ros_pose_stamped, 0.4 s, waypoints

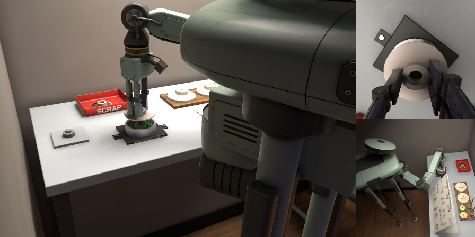R 613 -117 82, 1 1 -100, -23 97 0, 34. Base. Camera -19 444 446, 59 -68 -43, -75 -66 1
pose: {position: {x: 0.6132, y: -0.1175, z: 0.0823}, orientation: {x: -0.115, y: 0.993, z: 0.002, w: 0.004}}
gripper: {position: 0.0338}
base: {forward: 0.0000, left: 0.0000, turn_left: 0.000}

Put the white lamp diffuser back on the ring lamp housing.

pose: {position: {x: 0.6119, y: -0.1175, z: 0.0775}, orientation: {x: -0.115, y: 0.993, z: -0.002, w: 0.001}}
gripper: {position: 0.0000}
base: {forward: -0.0002, left: -0.0001, turn_left: 0.000}
